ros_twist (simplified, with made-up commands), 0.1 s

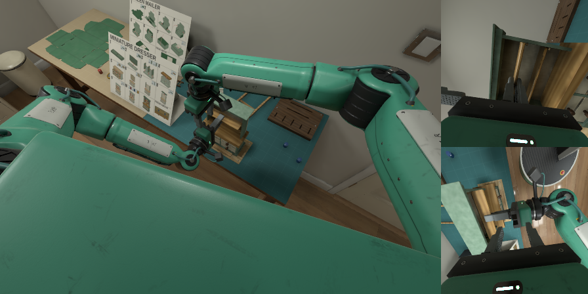R 475 197 304, 0 1 -100, -96 26 0, 50. L 546 165 219, 97 -26 0, 0 0 -100, 5. Base. Camera 117 23 850, 44 15 -89, 32 -95 0

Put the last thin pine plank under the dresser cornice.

right_twist: {linear: {x: 0.000, y: 0.000, z: 0.000}, angular: {x: 0.00, y: 0.00, z: 0.00}}
right_gripper: {position: 0.050}
left_twist: {linear: {x: 0.018, y: -0.009, z: 0.000}, angular: {x: 0.00, y: 0.00, z: 0.00}}
left_gripper: {position: 0.000}
cmd_vel: {linear: {x: 0.000, y: 0.000}, angular: {z: 0.00}}
